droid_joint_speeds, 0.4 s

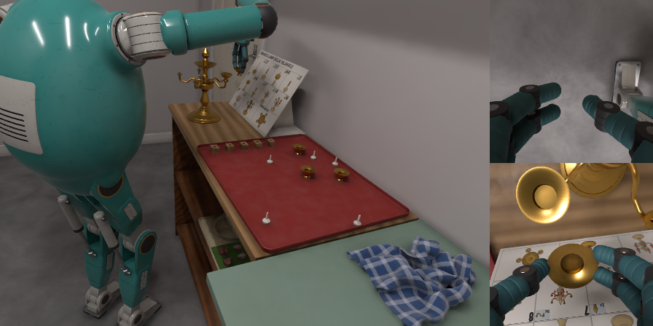R joints 92 64 -68 84 98 -95 -3, 520 -261 1053, 2 1 -100, 72 69 2, 39, tips 0 -28 146, 12 28 147, -12 28 147. L joints 24 44 -97 71 -158 27 -7, 132 330 428, 1 0 -100, 0 -100 0, 20, tips 0 19 146, 12 -18 147, -12 -18 147. Torso joints 486. Base. Camera -640 -818 1314, 81 35 -48, 43 -90 8

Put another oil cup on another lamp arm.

[0.29, -0.60, -0.08, -0.67, -0.02, -0.11, -0.01, 0.81, 0.000, 0.000, 0.000, 0.000, 0.000, 0.000, 0.000, 0.000, 0.000, 0.00, 0.00, 0.00, 0.00, 0.00, 0.00, 0.00, 0.84, 0.000, 0.000, 0.000, 0.000, 0.000, 0.000, 0.000, 0.000, 0.000, 0.001, 0.000, 0.000, 0.000]
